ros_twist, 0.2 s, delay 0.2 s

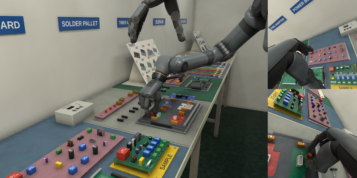R 531 -152 33, -1 5 -100, 77 64 3, 15, tips 16 25 123, 25 68 125, 6 44 74, -13 40 65. L 533 142 363, 0 0 -100, -100 0 0, 96, tips 17 13 122, 29 -106 123, 6 -107 125, -18 -107 121. Base. Camera 577 710 401, 3 -95 -30, -100 -3 -1

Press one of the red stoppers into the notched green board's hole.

right_twist: {linear: {x: -0.001, y: -0.002, z: 0.034}, angular: {x: -0.02, y: 0.00, z: 0.00}}
right_gripper: {position: 0.015}
right_thumb: {thumb_x: 0.000, thumb_y: 0.000, thumb_z: 0.000}
right_index: {index_x: 0.000, index_y: 0.000, index_z: 0.000}
right_middle: {middle_x: 0.000, middle_y: 0.000, middle_z: 0.000}
right_ring: {ring_x: 0.000, ring_y: 0.000, ring_z: 0.000}
left_twist: {linear: {x: 0.000, y: 0.000, z: 0.000}, angular: {x: 0.00, y: 0.00, z: 0.00}}
left_gripper: {position: 0.096}
left_thumb: {thumb_x: 0.000, thumb_y: 0.000, thumb_z: 0.000}
left_index: {index_x: 0.000, index_y: 0.000, index_z: 0.000}
left_middle: {middle_x: 0.000, middle_y: 0.000, middle_z: 0.000}
left_ring: {ring_x: 0.000, ring_y: 0.000, ring_z: 0.000}
cmd_vel: {linear: {x: 0.000, y: 0.000}, angular: {z: 0.00}}
